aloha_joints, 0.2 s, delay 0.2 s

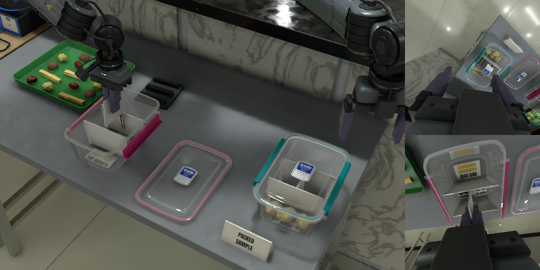R joints 13 35 -78 98 -30 -64 -49, 209 -128 928, 11 -5 -99, 41 91 0, 6. L joints 10 5 27 90 1 -101 -28, 446 458 1100, 0 0 -100, 0 -100 0, 94. Torso joints 754. Base. Camera 1199 186 1778, -73 -6 -69, -8 100 1
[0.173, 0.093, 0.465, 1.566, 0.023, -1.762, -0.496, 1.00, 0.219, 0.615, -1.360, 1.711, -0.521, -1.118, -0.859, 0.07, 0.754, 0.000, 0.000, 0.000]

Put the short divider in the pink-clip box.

[0.174, 0.093, 0.465, 1.566, 0.023, -1.762, -0.496, 1.00, 0.186, 0.591, -1.243, 1.658, -0.683, -1.045, -0.824, 0.00, 0.754, 0.000, 0.000, 0.000]
